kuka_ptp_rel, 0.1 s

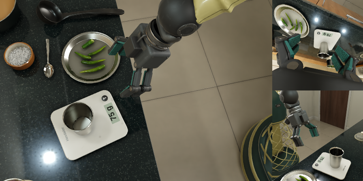R joints 142 7 0 90 -4 -24 -6, 925 -284 157, 48 3 -88, -6 100 0, 104. Torso joints 600. Camera 989 10 802, -12 -35 -93, -97 22 4

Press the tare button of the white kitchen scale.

PTP_REL {A1 0.58, A2 0.02, A3 -0.07, A4 0.57, A5 -0.02, A6 0.00, A7 0.00}
GRIP(111.8)
